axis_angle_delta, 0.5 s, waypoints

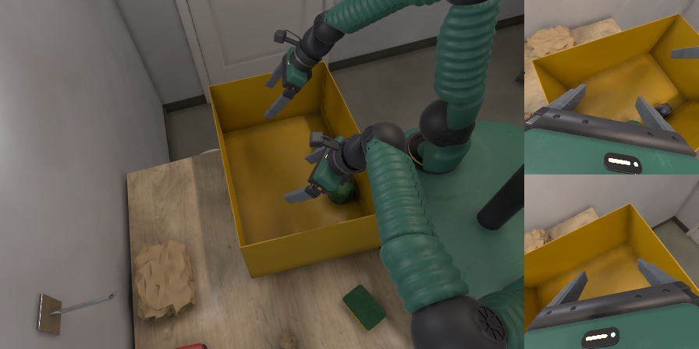R 398 -483 254, 56 -14 -82, -25 -97 -1, 110. L 390 -200 262, 44 -38 -81, -65 -76 0, 108. Camera 513 228 957, -4 -55 -83, -97 22 -9

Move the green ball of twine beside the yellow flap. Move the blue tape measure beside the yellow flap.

right position: 2.5 -2.1 3.8; rotation: -0.29 -0.88 -0.38 14.3
left position: 1.8 2.4 3.1; rotation: -0.50 -0.46 -0.74 18.4
